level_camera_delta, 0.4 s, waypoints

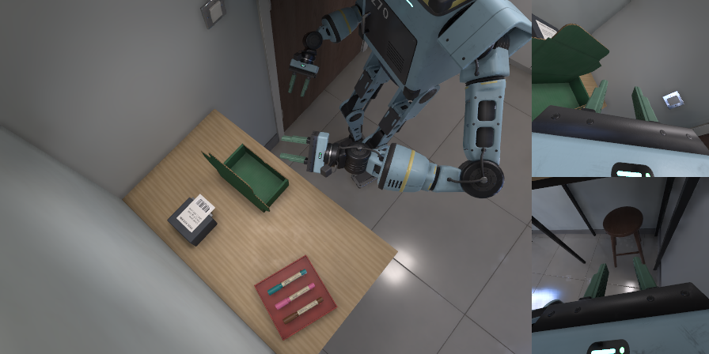R -2 1296 860, -33 57 -75, -91 0 41, 44. L -41 969 454, -97 4 23, 14 -70 70, 44. Base. Camera 2040, -9 93 35, 99 10 0

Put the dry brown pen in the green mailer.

R500500500500500500500 L553550492430539482500
